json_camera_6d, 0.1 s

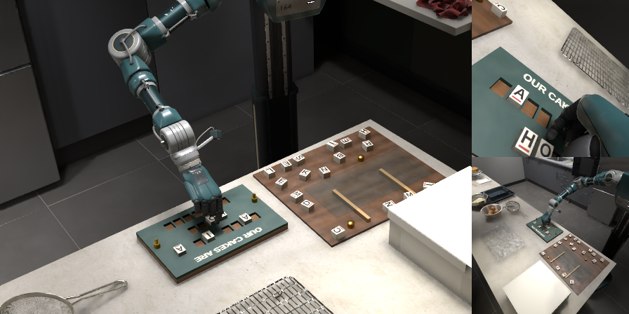R -62 150 1946, 8 82 57, 55 44 -71, 20, tips 15 22 124, 15 70 125, 7 44 65, -10 42 58, -22 41 52. Base. Camera 1268, -7 -82 -57
{"arm": {"position": [-0.062, 0.150, 1.946], "rotation": [0.830, -0.368, 0.419, 0.552, 0.437, -0.710], "gripper": 0.020, "thumb": [0.015, 0.022, 0.124], "index": [0.015, 0.070, 0.125], "middle": [0.007, 0.044, 0.065], "ring": [-0.010, 0.042, 0.058], "little": [-0.022, 0.041, 0.052]}, "base": [0.000, 0.000, 0.000]}

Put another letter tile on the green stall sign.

{"arm": {"position": [-0.057, 0.130, 1.935], "rotation": [0.805, -0.388, 0.449, 0.588, 0.421, -0.691], "gripper": 0.021, "thumb": [0.015, 0.021, 0.124], "index": [0.015, 0.071, 0.125], "middle": [0.006, 0.044, 0.071], "ring": [-0.010, 0.041, 0.064], "little": [-0.021, 0.040, 0.057]}, "base": [0.000, 0.000, 0.000]}
